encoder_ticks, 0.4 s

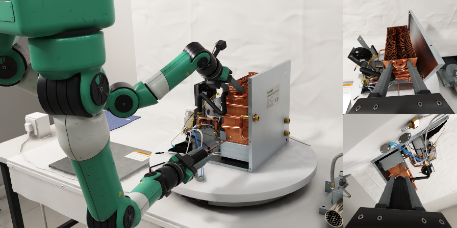R joints -33 7 78 -105 -19 139, 487 26 178, 97 25 0, -21 81 55, 27. L joints -25 59 64 148 78 33, 637 43 358, 79 21 -58, 26 -97 0, 42. Torso joints 291. Base. Camera -274 -864 689, 56 77 -30, 80 -60 -6
1674,2127,2941,859,1835,3626,27,1764,2718,2779,3727,2935,2428,42,291,0,0,2048

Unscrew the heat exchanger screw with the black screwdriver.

1678,2138,2929,856,1839,3929,0,1766,2720,2772,3728,2929,2428,33,291,0,0,2048
